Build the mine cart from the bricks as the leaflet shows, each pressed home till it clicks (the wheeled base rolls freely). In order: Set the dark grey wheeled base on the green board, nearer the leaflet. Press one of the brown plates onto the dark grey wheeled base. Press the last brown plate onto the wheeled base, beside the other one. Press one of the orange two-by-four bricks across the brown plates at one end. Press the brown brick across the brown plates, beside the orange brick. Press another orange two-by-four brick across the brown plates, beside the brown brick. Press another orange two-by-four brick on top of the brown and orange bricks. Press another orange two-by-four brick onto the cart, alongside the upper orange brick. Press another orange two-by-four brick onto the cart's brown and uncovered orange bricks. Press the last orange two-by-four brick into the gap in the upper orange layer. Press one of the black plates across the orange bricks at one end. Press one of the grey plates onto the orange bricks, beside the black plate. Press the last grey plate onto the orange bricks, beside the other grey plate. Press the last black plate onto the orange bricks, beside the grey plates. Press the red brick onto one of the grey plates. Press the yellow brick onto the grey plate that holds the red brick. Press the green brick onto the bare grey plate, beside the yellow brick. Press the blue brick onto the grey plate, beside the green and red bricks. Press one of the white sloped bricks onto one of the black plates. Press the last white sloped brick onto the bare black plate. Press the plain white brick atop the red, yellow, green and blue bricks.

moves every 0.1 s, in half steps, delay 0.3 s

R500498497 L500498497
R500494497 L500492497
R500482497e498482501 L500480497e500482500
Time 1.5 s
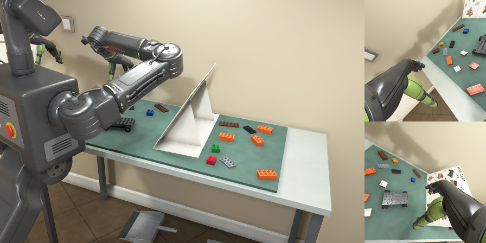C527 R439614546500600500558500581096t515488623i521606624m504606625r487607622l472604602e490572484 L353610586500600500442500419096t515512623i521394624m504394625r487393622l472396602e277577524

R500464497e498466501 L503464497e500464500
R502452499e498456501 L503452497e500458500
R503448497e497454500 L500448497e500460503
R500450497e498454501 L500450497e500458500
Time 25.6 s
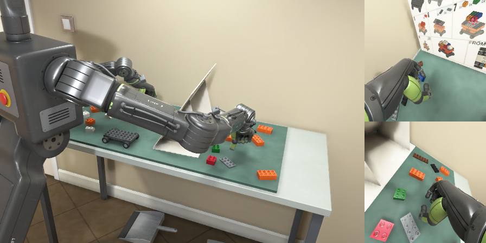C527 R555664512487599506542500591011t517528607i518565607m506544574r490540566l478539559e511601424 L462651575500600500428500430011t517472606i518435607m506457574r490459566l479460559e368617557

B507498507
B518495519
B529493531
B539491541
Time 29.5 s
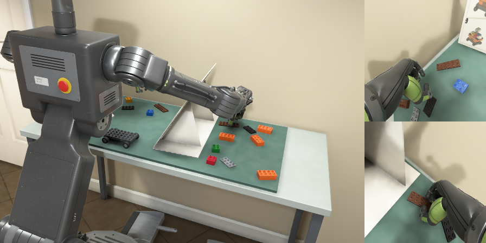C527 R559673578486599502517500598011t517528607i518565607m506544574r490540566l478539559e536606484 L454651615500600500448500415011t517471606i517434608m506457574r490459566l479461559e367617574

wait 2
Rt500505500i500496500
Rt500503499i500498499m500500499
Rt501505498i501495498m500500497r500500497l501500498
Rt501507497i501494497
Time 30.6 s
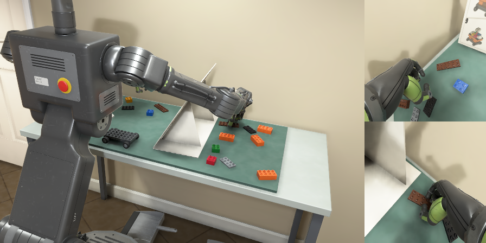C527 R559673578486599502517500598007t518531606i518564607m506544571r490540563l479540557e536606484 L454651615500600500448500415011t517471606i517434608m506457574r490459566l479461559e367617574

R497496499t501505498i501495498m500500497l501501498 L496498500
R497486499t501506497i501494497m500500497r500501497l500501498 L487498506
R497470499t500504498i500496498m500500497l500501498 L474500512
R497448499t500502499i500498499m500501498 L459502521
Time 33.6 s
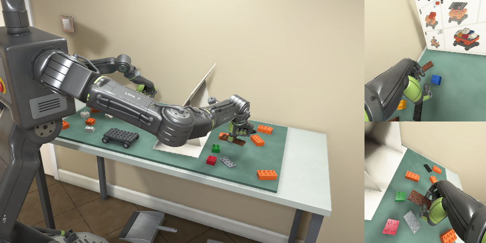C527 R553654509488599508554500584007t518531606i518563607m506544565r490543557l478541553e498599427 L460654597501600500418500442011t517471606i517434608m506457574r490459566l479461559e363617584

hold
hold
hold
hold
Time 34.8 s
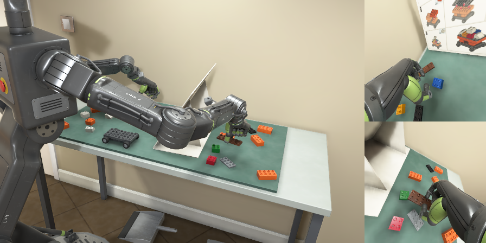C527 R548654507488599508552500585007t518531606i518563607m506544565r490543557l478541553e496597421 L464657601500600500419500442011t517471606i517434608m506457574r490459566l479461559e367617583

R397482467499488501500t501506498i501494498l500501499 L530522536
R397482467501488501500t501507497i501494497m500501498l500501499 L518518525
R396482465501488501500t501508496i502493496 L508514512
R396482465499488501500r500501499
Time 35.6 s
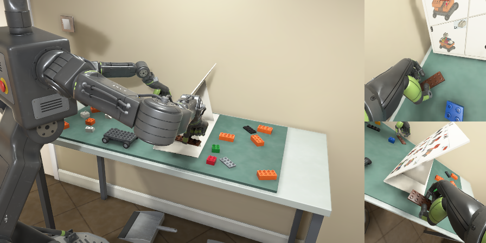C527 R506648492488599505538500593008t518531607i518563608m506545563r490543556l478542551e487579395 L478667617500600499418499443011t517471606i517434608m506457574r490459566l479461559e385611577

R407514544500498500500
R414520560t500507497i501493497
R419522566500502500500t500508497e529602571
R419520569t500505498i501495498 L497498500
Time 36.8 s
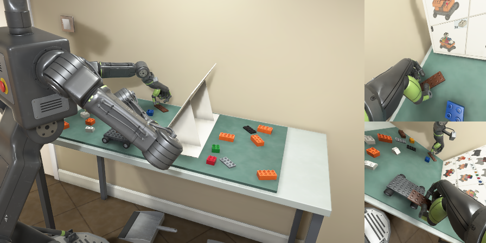C527 R447658522487599505535500594007t518531606i518563607m506544564r490542557l478541552e486623434 L477667617500600500418500443011t517471606i517434608m506457574r490459566l479461559e385611577

R485512510e495506514
hold
R497500500
hold
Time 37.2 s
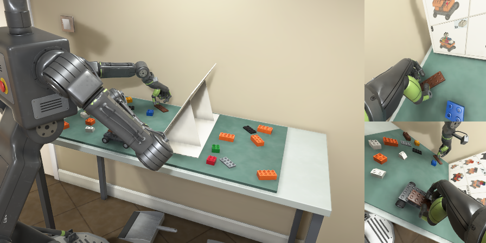C527 R439661528487599505536500593007t518531607i518563607m506544565r490542557l478541552e482629441 L477667617500600500418500443011t517471606i517434608m506457574r490459566l479461559e385611577

hold
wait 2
R501500499 L499496499
L500496497
hold
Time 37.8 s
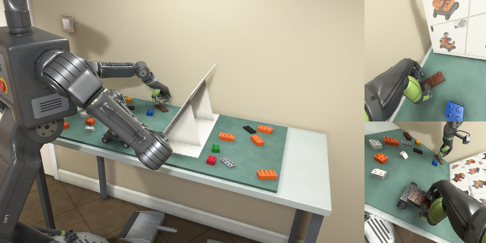C527 R439662529487599505536500593007t518531607i518563607m506544565r490542557l478541552e481628442 L477667617500600500418500443011t517471606i517434608m506457574r490459566l479461559e385611577

hold
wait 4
R496500499500496500500 L494508500
R496504499500494500500 L492518500
R496504499500494500500 L490522499
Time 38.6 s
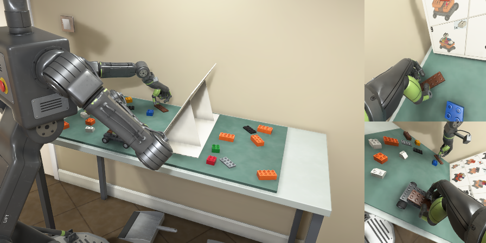C527 R439662529487599505536500593007t518531607i518563607m506544565r490542557l478541552e482628441 L478667617500600500418500443011t517471606i517434608m506457574r490459566l479461559e386611577

R496504499500494500500 L493518499
R496504499 L496516499
R496504499 L499510499
R496506499
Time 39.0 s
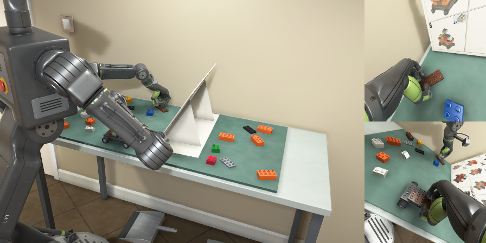C527 R439663529487599504532500595007t518531607i518563607m506544565r490542557l478541552e482628441 L477670617500600500418500443011t517471606i517434608m506457574r490459566l479461559e385612576

R499506499
Rt500504498r500500501
Rt500505498l501500500 L499500499
Rt500506497i501495498m500501499r500500499
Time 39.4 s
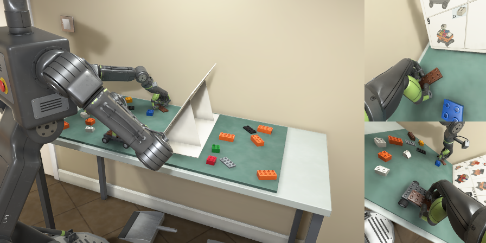C527 R438665528487599504531500595007t518531607i518563607m506544565r490542557l478541552e482628441 L476673617500600500418500443011t517471606i517435607m506457574r490459566l479461559e386613576

Rt500507497i501494498r500501499l501501499 Li500500501
Rt500508497i501493497l500501499
Ri501492497m500500499r500501499
R499504499 Lt500495500i500504501
R500512497497500500500 Lt500498500i500502500
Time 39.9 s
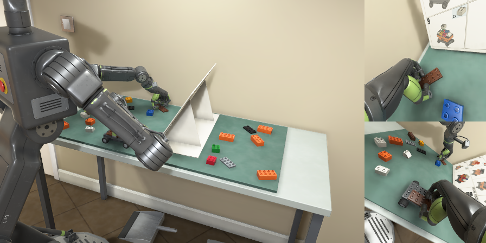C527 R438665529487599504531500595008t518531606i518563607m506545564r490542557l478541552e482628440 L476673617500600500418500443011t517471606i518435607m506457574r490459566l479461559e386613575

R500522494 L497500497t501495498i501504498m500500497r500500498l500500498
R501530493496500499500 Lt501493497i501506497r500500497
R501540490 Li501506497m500500497l501500497
R501546490493502499500 Lt500495498i500505498m500500497r500500497
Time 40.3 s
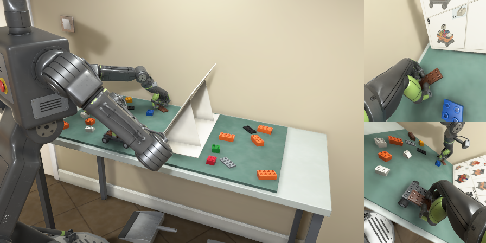C527 R438665529487599504531500595008t518531606i518563607m506545563r490543556l478542551e482628440 L476673617500600500418500443008t517470607i518437608m506457574r490459566l479461559e386613575

R501546490492502500500 Lt500498499i500503499m500500497r500500497l501499498
R501546490 Lm500500497l500500498
R501500501500500500500 Lm500500497r500500497l500500498
Lt500497499m500500497l500500498
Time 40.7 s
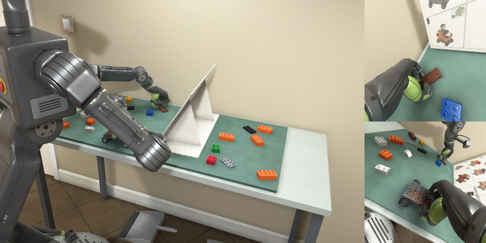C527 R438666528487599504531500595008t518532604i518564605m506545563r490543556l478542551e481629440 L476673617500600500418500443007t518469606i518437607m506457570r490460562l479460556e386613575

hold
Lm500499498r499499499l500499499
hold
hold
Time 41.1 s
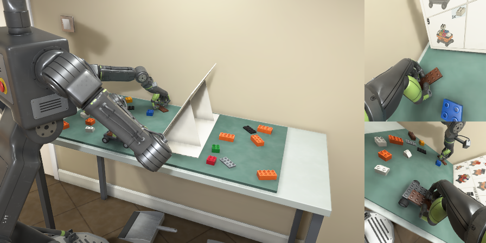C527 R438666529486599504530500595008t518531606i518563607m506545563r490543556l478542551e481629440 L477673617500600500418500443007t518469606i518437607m506456567r491460559l479460554e386613575

hold
Ri501493497 Li501504499r500499499
R499504499t500504499i500497499 L497494500t500495498l500500499
R500502497t500499500i500501500 L497488497i501505498m500500499r500499498l500499499
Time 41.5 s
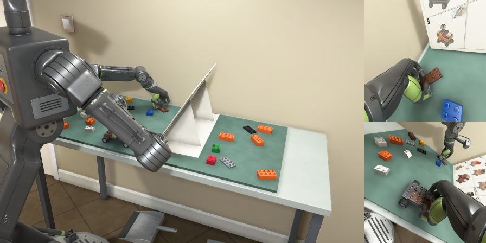C527 R438666529487599505530500595008t518531606i518563607m506545563r490543556l478542551e481629440 L476673617500600500418500443008t518469606i518437607m506455565r490459559l478459553e386613575

R501492496t500497500i500502500 L497476494t500496498i501504498r500499498l500499498
R508480491 L495470490t500497499r500499499l500500499
R526474475499504499500t500498500m500500501 L491468478500498500500l501500500
R545478457499506499500i500501500m500499504r500498503l501498502 L489470462500496500500i500503499m500500501r500500501
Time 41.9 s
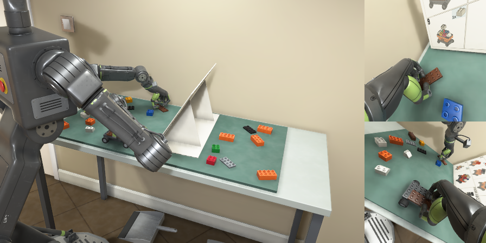C527 R438666529487599504530500595008t518531606i518563607m506545563r490543556l478542551e481628440 L476672616500600500418500443008t518469606i518437608m506455564r490458557l478459552e385613576

R562488440500508497500m500500506r500499503l500499503 L484476450500496500500l501500501
R574494430498510496500m500500506r500498506l501498506 L482482440500496500500
R580498427498510496500m500500506l500500504e521422407 L479486437500496500500t500496498i501504498
R581500428498510496500m500499505l500500502e515414410 L479490437500496500500t500495498i501505498m500500499r500500499
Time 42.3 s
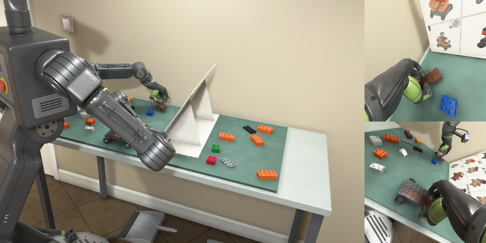C527 R446662522487599504534501594011t518529606i518565608m506544565r490542558l478541552e486621429 L474665611500600500419500441008t517469606i518437608m506456564r490457557l479458552e379616578

R581500428498510496500r500500502l500500502e504410416 L479492437499494501500t500494497i501506497l500500499
R578500431497510497500r500500502 L479490437499494501500t500493497m500500498r500499499
R584500433497514497500m500500501r500500502 L478490436500496500500i501507497
R589502440498518496500r500500502l500500501 L478490436500496500500t501492497r500499499
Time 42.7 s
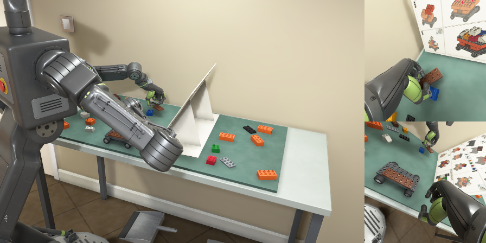C527 R464662506491600504541500591011t518529606i518565608m506544573r490541562l478540557e489603408 L470663597500600500421500438008t517469606i518437608m506455564r490458557l479459552e373620577

R595500454497524497500 L478490436500496500500i502508496e494512492
R599500470497528497500r500499501 L479490434499496501500i501507497m500499500
R604500482497532497500l501499501 L479490437499494501500t500494497i501506497
R607500488496536499500 L481492436t500493497i501507497
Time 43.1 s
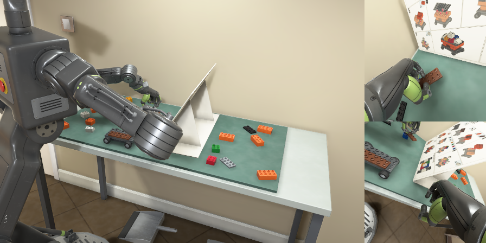C527 R481662493493600503550500587011t518529606i518565608m506544574r490541565l478540558e487589399 L466661584500600500424500436007t517469606i518437608m506455563r490457556l478459551e371624576

R607498491497536497500 L478492436500496500500t500495498i501505498
R606498489497536497500 L478488436500494500500t500496498i501504498
R606498489497536497500 L479488434m500501501r500501501
R607498491497536497500 L479490434500496500500
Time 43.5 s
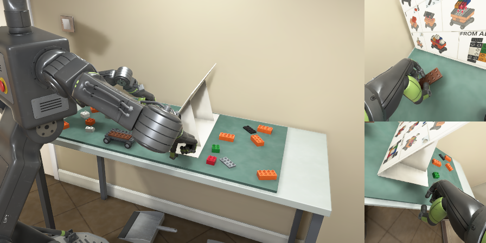C527 R508663488494600502572503570011t518529606i518565608m506544574r490540566l479539559e488586398 L462660568500600500426500433008t517469607i518437608m506455563r490457556l478459551e370628572

R607498491497536497500 L479492437500494500500l500500501e513512480
R607498491497538497500 L480492440m500500501
R606498489498536496500 L481492447499496501500
R606500489497536494500e519528553 L483492451499496501500m500500501r500500501
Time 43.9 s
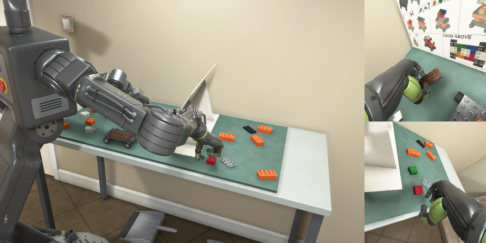C527 R532663486496600502588503547011t518529606i518565608m506544574r490540566l479539559e490592404 L457658553500600500429500430007t517469607i518437608m506455564r490458557l478459551e372631567

R609498489497536494500 L486494457500498500500
R607496491498536496500 L487498464500498500500
R599498491497534497500 L491498472500498500500
R590500491497532497500 L489500479
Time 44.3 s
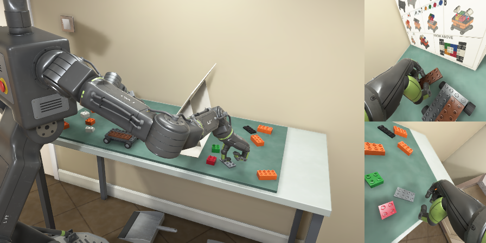C527 R557663483497600501598502521011t518529606i518565608m506544574r490540566l479539559e494598415 L454656542500600500431500428007t517469607i518437608m506455565r490458558l478459552e374634562

R575500493498526496500 L492504488
R558502494498520496500 L496506493
R537504496498512496500 L497502497500498500500
R518506498498506496500
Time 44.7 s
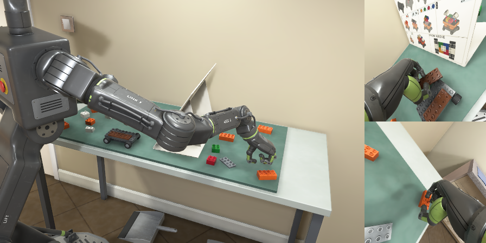C527 R576664482497600500600503499011t518529606i518565608m506544574r490540566l479539559e497602429 L452657537500600500432500427007t517469607i518437608m506456565r490458558l478459552e375635560

R507502498 L497498500
R500498500
hold
hold
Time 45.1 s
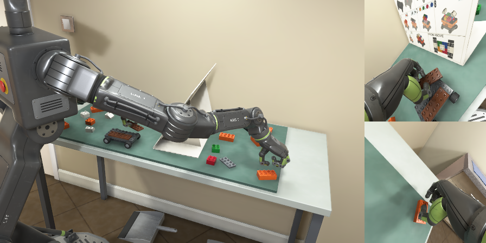C527 R586666481499600500599501488011t518529606i518565608m506544574r490540566l479539559e498602441 L452658536500600500432500426007t517469607i518437608m506456565r490458558l478459552e375636559

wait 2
R494496500
L496500502
hold
L497498500
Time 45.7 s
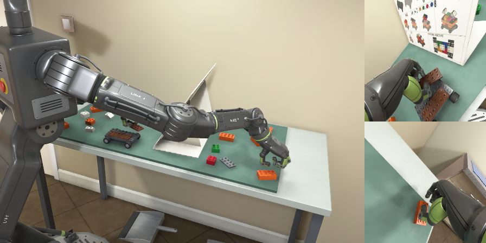C527 R586666481499600500599501488011t518529606i518565608m506544574r490540566l479539559e498603441 L452658536500600500432500426007t517469607i518437608m506456565r490458558l478459552e375636559

hold
B500500501
B499496509
B496489523
R497496497 B494481539
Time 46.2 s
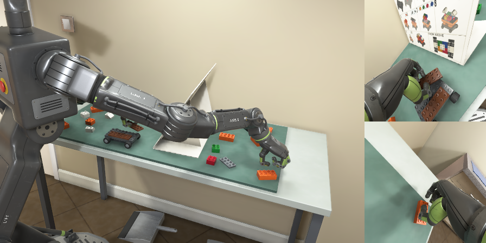C527 R586666481499600500599501488011t518529606i518565608m506544574r490540566l479539559e498603441 L452658536500600500432500426007t517469607i518437608m506456565r490458558l478459552e375636559

B492474553
B491470562
B490468566
B491468567
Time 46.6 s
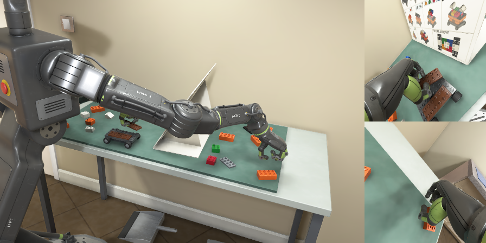C527 R587665497500600500600500499011t518529606i518565608m506544574r490540566l479539559e505602447 L448658537500600500441500419007t517469607i518437608m506456565r490458558l478459552e370636551

B492470563
B493474554
B494480542
B496488527
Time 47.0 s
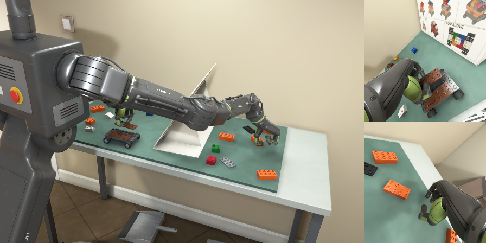C527 R587666526499600500598501519011t518529606i518565608m506544574r490540566l479539559e516602461 L443658537500600500458500409007t517469607i518437608m506456565r490458558l478459552e362636536

hold
hold
hold
R497498499
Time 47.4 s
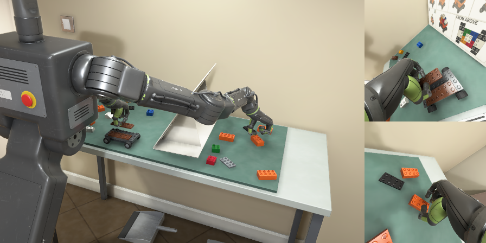C527 R585666539499600500596501528011t518529606i518565608m506544574r490540566l479539559e520602468 L440658538500600500467500406007t517469607i518437608m506456565r490458558l478459552e360636529

hold
hold
hold
hold
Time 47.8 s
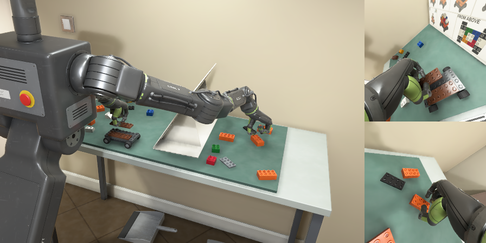C527 R584666539500600499596501528011t518529606i518565608m506544574r490540566l479539559e520603468 L439658538500600500467500406007t517469607i518437608m506456565r490458558l478459552e360636529

hold
L498506496
L500512496
L499512494
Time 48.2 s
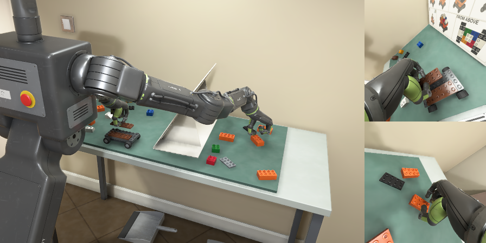C527 R584666539499600500596501528011t518529606i518565608m506544574r490540566l479539559e520603468 L440658538500600500466500406007t517469607i518437608m506456565r490458558l478459552e360636529

L500510496
hold
L497500499
hold
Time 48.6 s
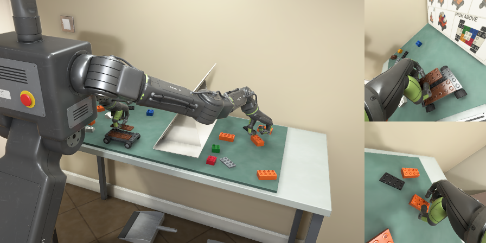C527 R584666539499600500596501528011t518529606i518565608m506544574r490540566l479539559e520603468 L440661537500600500467500406007t517469607i518437608m506456565r490458558l478459552e360637528

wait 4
R497504497 L502500495
R496512495502502499500 L508504492500502500500
R496516495 L507508490
R497514497 L503510492
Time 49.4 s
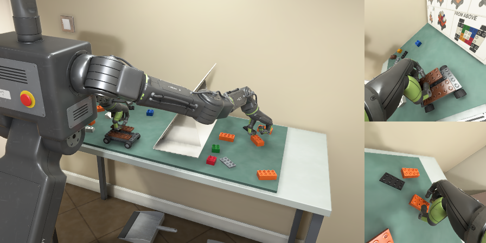C527 R584666539500600500596501528011t518529606i518565608m506544574r490540566l479539559e519603468 L440661537500600500467500406007t517469607i518437608m506456565r490458558l478459552e360637527

R497510497 L500508496501500497500
R495506498 L497506497
R496502500 L495506498
L497506497
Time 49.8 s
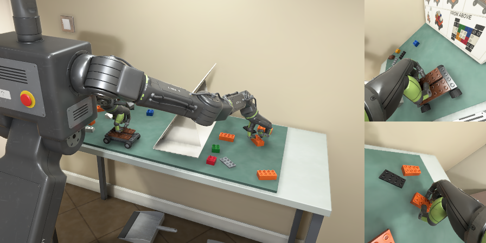C527 R584670539500600500596500527011t518529606i518565608m506544574r490540566l479539559e519604468 L442663535500600500466500406007t517469607i518437608m506456565r490458558l478459552e361637526

L497504499
Lt501496498
R497498497 Lt501495498i500505498r499500499
Ri499501501 Lt501494498i501506498m500500499l501500499
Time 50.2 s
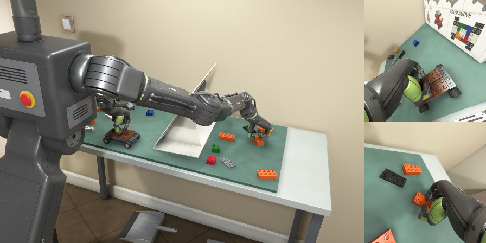C527 R584671539500600500596500527011t518529606i518565607m506544574r490540566l479539559e518605469 L442664535501600500466501406008t517469606i518437608m506456565r490458558l478459552e360638526

Lt501493498r500499498
Li501507497m500499498l500500499
Lt501492497i501508497
hold
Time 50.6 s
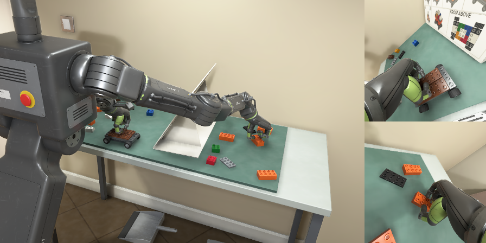C527 R584671539500600500596500527011t518529606i517565607m506544574r490540566l479539559e518605469 L442664535501600500466501406008t517469606i518437608m506456564r490458557l478459552e360638526

Rt500502501i500498501 Li501507497
Rt500505500i501495500 Lt501497499i501503499
Rt500501500i500499500 L497500499t500501500i500499500
Rt500503499i500497499m500500499r500500499l500500499 L497494499t500503500i500497500
Rt501505498i501495498m500500497r500500497l500500497 L497488499
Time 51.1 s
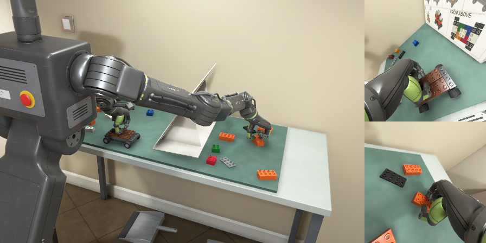C527 R584670539500600500596500527010t518529606i517565608m507544574r490540566l479539559e518605469 L442664535501600500466501406008t517469606i518437608m506455563r490457556l478459551e360638526

Rt501506497l501500497 L499488498m500501502r500501501l500500501
Rt501507497i501494497m500500497r500500497 Lm500502506r500500503
Rm500500497r500500497l501501497 L497496499m500502507r500502506l501502505
Rt501508497i501493497m500500497 Lm500501507r500501503l501501503
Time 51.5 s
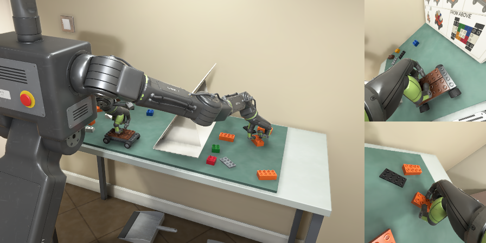C527 R584671539500600500596500527007t517531606i518563607m507544573r490540565l479539558e518605469 L442664535501600500466500406011t517471606i518435608m506455563r490457556l478459551e360638526

Rm500500497r500500497 Lt500498500i500502500m500500506r500502507l501502507
Rm500500497r500500497l500500498 L498498501t500495500i500505500
L497498503
Rm500500497r500501498l500500498 Li500505500
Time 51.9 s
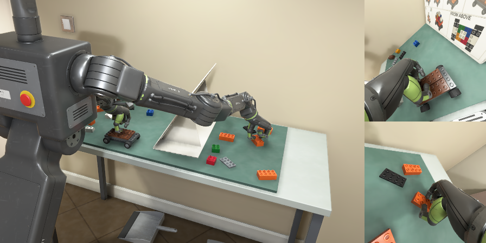C527 R584671539500600500596500527007t518531606i518563607m507544568r490540561l479540554e518605469 L442663535501600500466500406011t517472606i518434608m506457571r490459561l478460555e360638526

L496502500i500505500
L496510500t500499500i500505500
Rm500501498r499501499l500501499 L495518498499500503500t501503500i501505500
L494524496t500504500i500505500
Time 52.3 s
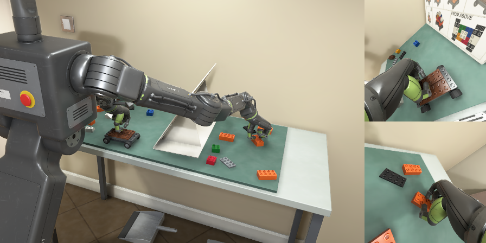C527 R584671539500600500596500527007t518531606i518563607m507544566r491540558l479540553e518605469 L442663536501600500466500406004t517467606i518439608m506457574r490460566l479461560e360638526

Rt500505498i501495498 L493534494497500503500i500504501
Rt500503499i500496499r500502499l500501500 L490542491
Rm500500501r500501500 L489546490i500502502
Rm500500502l500500501 L487546490496502506500t500502503
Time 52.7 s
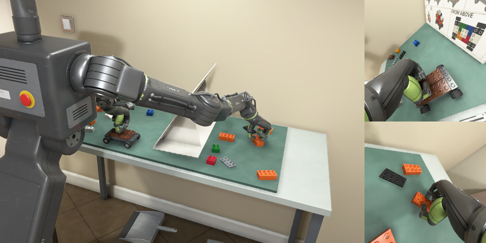C527 R584671539500600500596500527007t518531606i518563607m507545563r490541557l478541551e518605469 L442664536501600501466501406002t517468604i519445606m506457574r490460566l479461560e359638526

Rr500500501
L487544490496500506500t500501503i499499502
L487542490t500498502i500501501m500500498r500500498l500499498
L490532491t501495501i501504500m500500497r500500497l501500497e493502499
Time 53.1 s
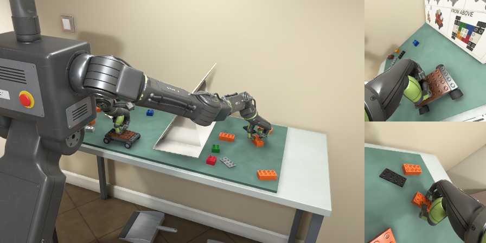C527 R584670538500600500596500527007t518531607i518563608m507545564r490542557l478541552e518605469 L442665536501600500465501406002t517468603i519446605m506457574r490460566l479461560e359638526

L493514494499500503500
L495504498500500500500m500500497r500500497l501500497
Rt500505498i501496498 L497496499t500497501i500503501m500500497r500500497
Ri501495498m500500499r500501499 L498494501t500496501i500503501m500500497l500500498
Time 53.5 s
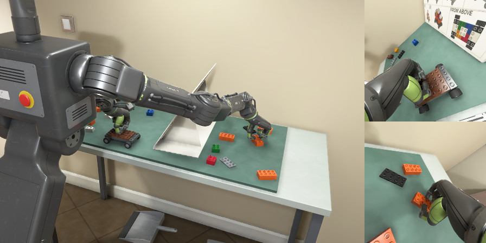C527 R584670538500600500596500527007t518531607i518563608m507545565r490542558l478541552e518605469 L442666536500600500466500406000t517465602i519445603m506457572r490460564l479461558e359638526

Rt500506497l500501499 Li500504500m500500497r500500497l500500498
Rt500507497i501494497 Lt500496499i500505499m500500497l500500498
Rt501508497i502493497m500500499r500500499 Lt501495498i501505498m500500497r500499497l500499498
Lt501493498i501505498m500500497l500499498
